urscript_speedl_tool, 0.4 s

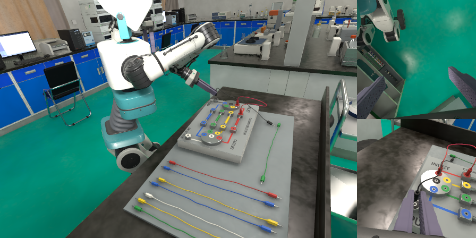R 161 449 985, 80 58 -18, -22 0 -97, 11. L -208 252 1318, 0 100 0, -41 0 91, 128. Base. Camera 558, -4 52 85, 100 8 0

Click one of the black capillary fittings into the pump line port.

speedl(in_tool([-0.018, 0.003, 0.013, 0.00, 0.00, 0.00]), a=5) # right
rq_move(255) # right
speedl(in_tool([0.000, 0.000, 0.000, 0.00, 0.00, 0.00]), a=5) # left
rq_move(0) # left
set_base([0.000, 0.000, 0.000])
